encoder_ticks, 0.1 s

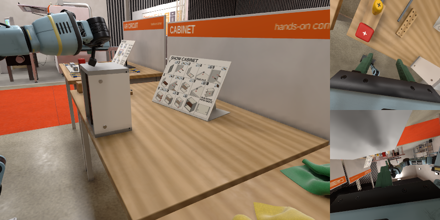R joints 100 52 -67 65 145 -82 101, 587 -275 1076, 1 93 -36, -100 1 1, 0. L joints 103 40 -57 80 84 -100 58, 600 257 1044, 11 -25 -96, 35 -90 27, 66. Torso joints 428. Base. Camera 428 -1230 1139, 45 83 -33, 88 -47 1
3191,2639,1285,2790,3696,1111,3198,0,3225,2501,1401,2957,3009,908,2712,66,428,0,0,2048

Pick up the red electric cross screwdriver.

3190,2639,1284,2790,3696,1112,3197,0,3221,2552,1370,3028,2914,938,2595,66,428,0,0,2048
